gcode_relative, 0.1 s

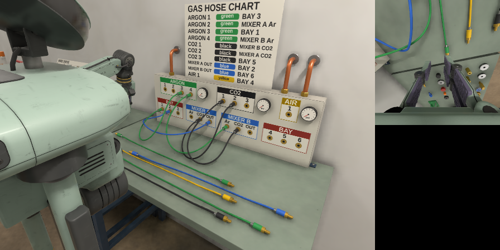R 635 403 138, 6 21 -98, -97 24 0, 30. Base. Camera -8 -458 519, 73 55 -41, 60 -80 -1

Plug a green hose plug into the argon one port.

G91 G1 X-7.4 Y7.3 Z-4.8 A0.2 B0.1 C2.8 S29.8
